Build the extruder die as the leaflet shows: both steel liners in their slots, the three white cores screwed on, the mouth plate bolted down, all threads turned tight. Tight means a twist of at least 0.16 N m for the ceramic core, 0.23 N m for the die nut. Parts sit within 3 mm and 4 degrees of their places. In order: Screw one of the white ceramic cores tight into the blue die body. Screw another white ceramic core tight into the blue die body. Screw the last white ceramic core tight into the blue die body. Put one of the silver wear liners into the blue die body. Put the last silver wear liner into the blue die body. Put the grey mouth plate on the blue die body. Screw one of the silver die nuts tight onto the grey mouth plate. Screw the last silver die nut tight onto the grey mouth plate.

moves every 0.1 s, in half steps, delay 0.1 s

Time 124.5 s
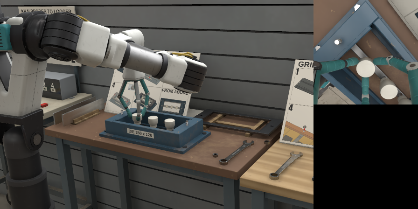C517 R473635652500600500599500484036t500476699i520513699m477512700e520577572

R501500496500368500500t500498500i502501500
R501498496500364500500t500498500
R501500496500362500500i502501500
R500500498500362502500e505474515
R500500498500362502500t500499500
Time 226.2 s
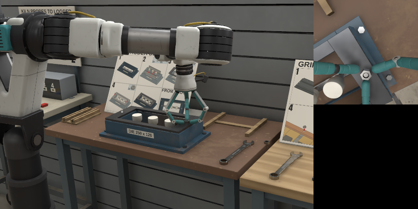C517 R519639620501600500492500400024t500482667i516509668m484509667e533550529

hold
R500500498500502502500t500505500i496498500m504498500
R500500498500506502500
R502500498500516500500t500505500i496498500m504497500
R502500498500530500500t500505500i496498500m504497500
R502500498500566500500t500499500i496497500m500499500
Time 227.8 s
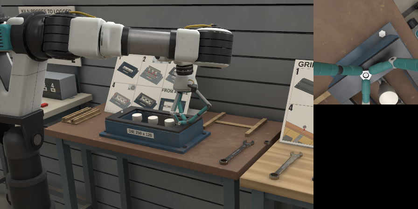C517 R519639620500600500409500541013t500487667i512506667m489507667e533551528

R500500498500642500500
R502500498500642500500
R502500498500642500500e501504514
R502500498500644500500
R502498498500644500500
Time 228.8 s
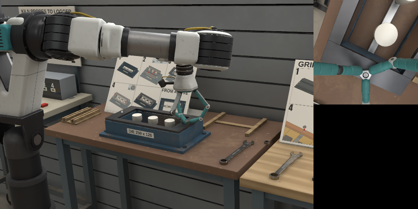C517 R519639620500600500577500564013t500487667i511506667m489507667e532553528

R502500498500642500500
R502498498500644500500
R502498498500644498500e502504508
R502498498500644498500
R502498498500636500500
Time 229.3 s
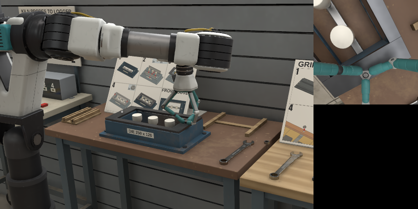C517 R519639620500600500595500469013t500487667i511507667m488507667e532554528

R501500496502598500500
R501500496502554500500
hold
R500498498500506500500
hold
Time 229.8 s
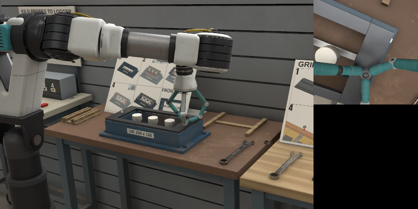C517 R519639620500600500574500432013t500487667i511507667m488507667e532554528

Ri497498498
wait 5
R500496498500496500500t500502499i498499499m502498498
R500496498500486500500t500499500i499500500m501500500
R500496498500448500500i501500500m499500500
R499498496500406500500t500498500i502501500m499501500
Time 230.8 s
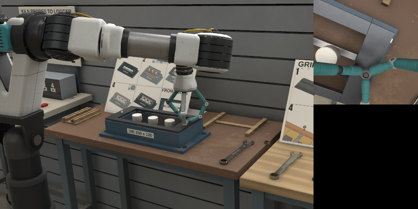C517 R519639620500600500576500435015t500487667i511507668m488507668e532554528

R501500496500374500500t500498500i502501499m498501499e502494510
R501500496500360500500t500497500i502501499m498501499
R502500498500356500500t500497500i503501500m497502500
R502500498500356500500
R502502498500354500500t500498500m499501500
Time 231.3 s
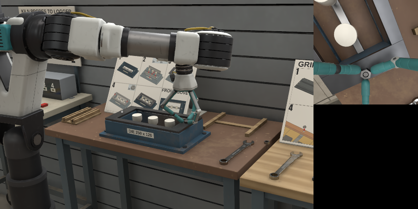C517 R519638620501600500598499518023t500483667i515509667m484509668e532553528

R502502498498354500500
R501502496498354500500e502496512
R499500496498356500500
R502500498500356502500
R500500498500354502500
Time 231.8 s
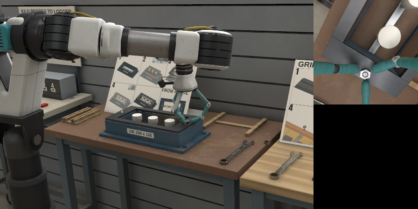C517 R519639620501600500535500594025t500481667i516509667m484510668e533552528

R502500498500354500500
R502500498500354500500e502494512
R501500496500354500500
R501500496500356500500
R500500498500356500500
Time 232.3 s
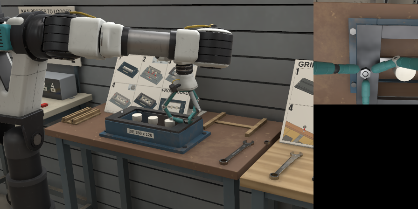C517 R519638620500600500438500578025t500481667i516509667m484510668e533551528

R500502498500354500500
R500500498500354500500
R502500498500354500500e502494512
R501500496500356500500
R501500496500356500500
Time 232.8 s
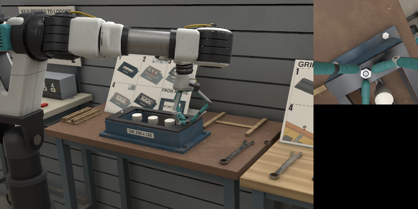C517 R519639620500600500401500488025t500481667i516509667m484510668e533550529

R499500496500354500500
R500500498500354500500
R502500498500354500500
R502502498500362500500e501498516
R502502498500400500500
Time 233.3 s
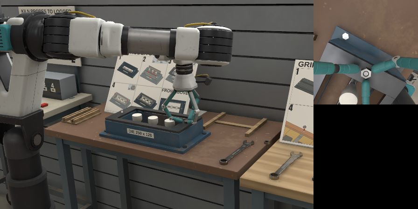C517 R519638620500600500459500409025t500481667i516509667m484510668e533550529

hold
hold
hold
hold
hold
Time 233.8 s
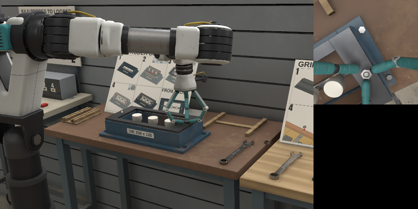C517 R519639620500600500491500400025t500481667i516509667m484510668e533550529

hold
hold
R501502496
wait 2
Rt500505500i496498500m504497500
R502500498500504500500
R502500498500514500500t500505500i496498500m504498500
R502500498500530500500t500505500i496498500m505498500
R500502498500566500500t500501500i496498500m501500500
R499502496500602500500t500507495i491495494m509494494
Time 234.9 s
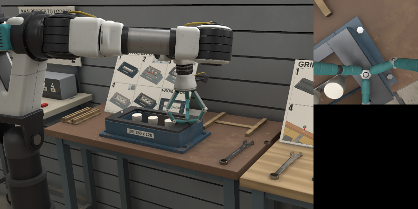C517 R519639620500600500481500402014t500487668i512507668m488507668e533550529

R501502496502628500500t500515489i482490486m518488486
R502500498502638500500t500519486i477488482m522486483e500504512
R500498498502642500500t500520486i475486481m524485482
R500498498500644500500t500518488
R499500496500644500500t500515492m525485481
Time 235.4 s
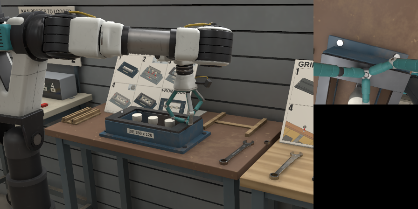C517 R519639620500600500412500453010t500491663i511507667m489507667e533551528

R500500498500644500500e501506514
R500500498500644500500
R500500498500644500500
R500500498500644500500
R500500498502644500500i474486480m525485480e500502512
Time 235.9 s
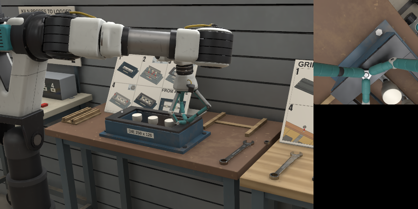C517 R519639620500600500414500551010t500491663i511507667m489507667e533552528

R500498498502644500500
R500498498502644500500
R500498500500642500500t500515493i474486479m526485479
R500498500500642500500
R502498500500644500500
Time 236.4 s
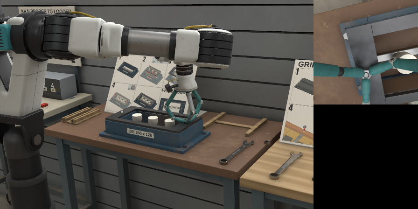C517 R519639620500600500497500600010t500491663i511507667m489507667e533552528

R502500498502644500500e500504510
R502500498502644500500
R502500498502644500500t500514494
R502500498500644500500
R502500498500644500500
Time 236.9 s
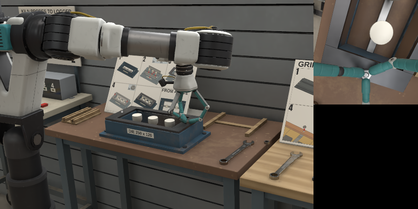C517 R519639620500600500584500555010t500491663i511506667m489507667e532553528

R502498498500644498500e501506514
R502498498500644498500i473486478m526486478
R502498498500644498500
R502500498502636500500
R502500498502600500500
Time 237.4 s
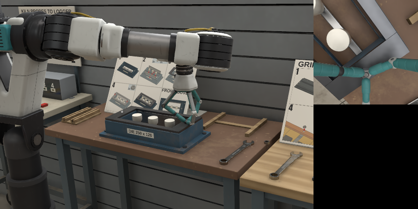C517 R519639620500600500591500458011t500491664i512506667m490507667e532554528

hold
Rt500514494i470489477m524483479
hold
Ri469490476m524481478
hold
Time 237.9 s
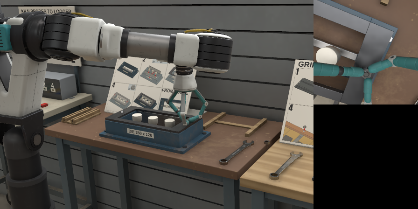C517 R519639620500600501572500431012t500490665i514504668m491510667e532554527

Rt500507497i483494489m513489490
R502500498498498500500t500501500i499500500m501500500
R502500498498494500500t500499500i501500500m499500500
R502502498498490500500t500498500i501501500m499501500
R502502498500468500500t500497500i502501500m498501500
R502502498500438500500t500496500i503502500m498501500e502496512
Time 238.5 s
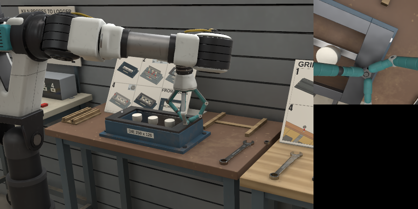C517 R519639620500600500575500434015t500488665i515505668m490511668e532554528

R502502498500410500500t500496501i503502500m497502500
R501500496500394500500m497501500
R501500496500388500500t500498502i500502500m497499500
R501500496500386500500i499502500m498498500
R502500498500386500500t500498502m499498500
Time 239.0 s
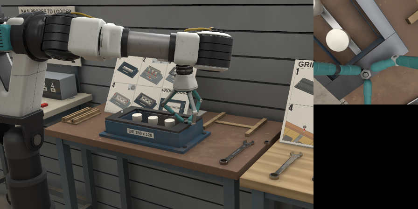C517 R519639620500600500600500492023t500483666i517508668m485511668e532553528

R500500498500386500500t500499501
R500500498500406500500i499501499e502494512
R500502498500440500500
hold
R501502496
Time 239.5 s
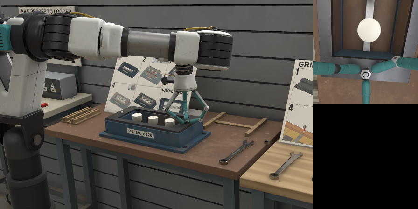C517 R519639620501600500584499554023t500482668i516509667m485510668e533552528

hold
hold
Rt500503500i498499500m502498500
Rt500505500i496497500m504497500
R502500498500502500500t500505500m504497500
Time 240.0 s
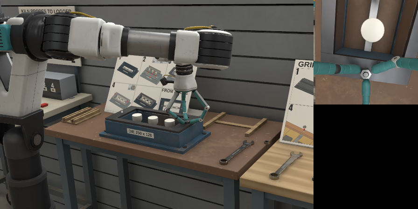C517 R519639620500600500583500556018t500485668i514508667m487508668e533552528

R502500498500504500500t500505500i496498500m504497500
R502500498500508500500t500501499i499500500m500499499
R502500498500516500500t500508494i490495494m510494493
R502500498500530500500t500517488i481489487m519489486
R502500498500546500500t500522484i475486481m525485481
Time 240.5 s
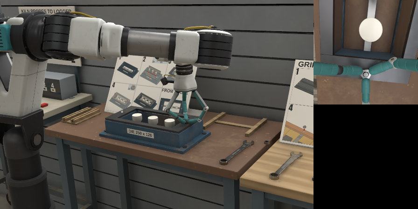C517 R519639620501600500587500549011t500490665i512506667m489507667e532553528

R500500498500556500500t500519488
R502500500500562500500t500518489i473486480
R500500500502564500500i472487480
R500500502502566500500i471488480m522482481
R500500502500566500500
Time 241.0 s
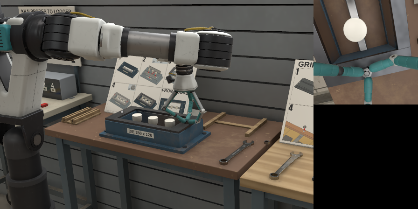C517 R519639619501600500599499510014t500489665i517504667m493510667e532553527

R501500504500562500500t500518489i468490479m519480481
R501500506500546500500
Ri465494479m516478482
R503500507t500518490i464496479m514476483
hold
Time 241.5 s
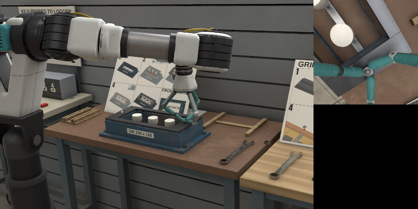C517 R518639619501600500598500483015t500490664i519501667m497512666e532554527

Rt500517490i462497476m514475482
Ri467498478m518473479
Rt500508496i485496491m513488491
Rt500500501i502500501m502499500
Rt500499500i503501501m501500500
Rt500498500i503502501m499500500
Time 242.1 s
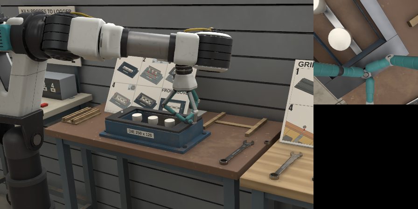C517 R519638620501600500598499481013t500490664i513499667m493513668e532554528

Rt500497500i504502500m498501500
Rt500497500i503502500m497502500
Rt500492502i504506500m492501500
Rt500491503i502507501m492498500
Rt500495502i500506500
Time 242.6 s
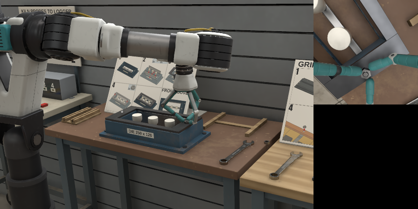C517 R519639620501600500598499481025t500482665i519505667m487514668e532554528

Rt500499501m497497500
Ri499502500
Rt500500501
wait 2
R502486498
R502460498
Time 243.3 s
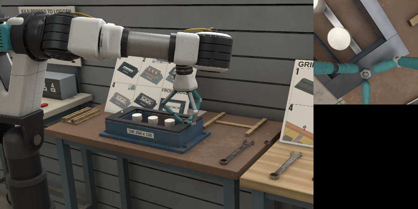C517 R519639620501600500598499481028t500479668i518510668m482511668e532554528

R519448494500480500500
R550456486500442500500
R584480480500406502500
R607502475498380502500e500488490
R617516475500368500500e500488492
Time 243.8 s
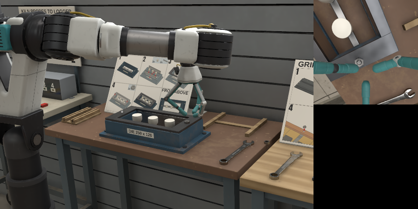C517 R527631618500600500599500514028t500479668i518510668m482511668e532550524

R619524475500362500500
R621526472500362500500
R621526472500362500500
R621526472500360500500
R619526473502360500500
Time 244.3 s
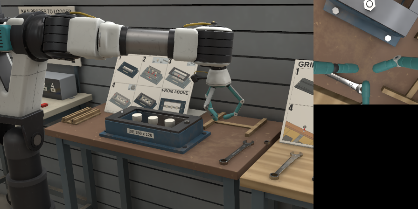C517 R552636613499600500545501589028t500479668i518510668m482511668e532550523

R619526473502360498500
R621526472502360498500e505504536
R619528473500362498500e505508546
R615532475500366498500
R598540479500388498500
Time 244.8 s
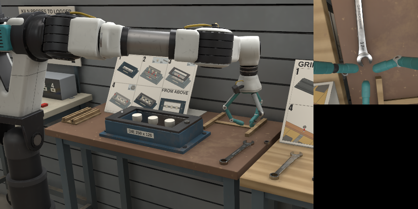C517 R576641609499600500451500587028t500479668i518510668m482511668e533551529

R566550483502422498500
R537546489502456498500
R515532493
R505516495500492498500
hold
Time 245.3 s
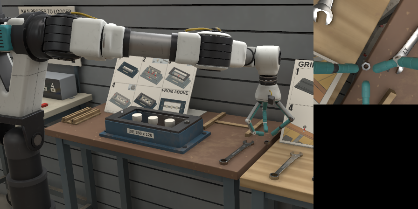C517 R587649606500600500418500558028t500479668i518510668m482511668e533554534

hold
hold
R498508500500524500500
R496518503500546500500
R497528505500558500500
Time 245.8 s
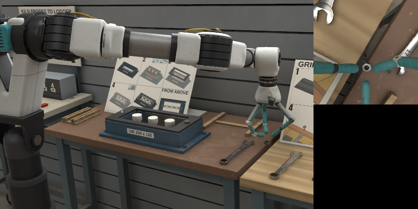C517 R587650606500600500421500562028t500479668i518510668m482511668e533555534

R496534503500552500500
R498536500500536500500
R498532498
R500522498
hold
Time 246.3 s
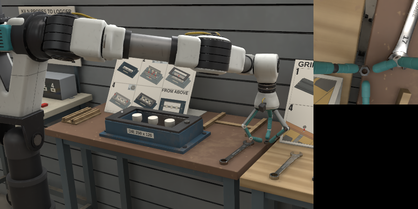C517 R586657607500600499442500581028t500479668i518510668m482511668e532558536

hold
hold
Rt500503500i497499500m503498500
Rt500505500i495498500m504497500
Rt500505500i496497500m504497500
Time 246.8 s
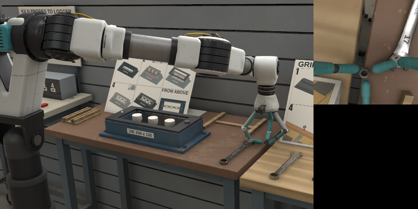C517 R586657607500600499442500582022t500482668i515509668m485509668e532558536

Rt500505500i496497500m504497500
Rt500505500i496497500m504498500
Rt500505500i496498500m505498500
Rt500501499i498499499m502499499
Rt500503497i495497497m504497497
Ri495497496m505497496
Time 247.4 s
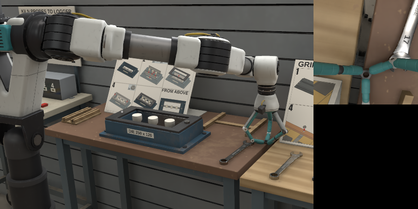C517 R586657607500600499442500581014t500487668i512507668m488507668e532558536

hold
Rm504498498
Ri496498498
hold
hold
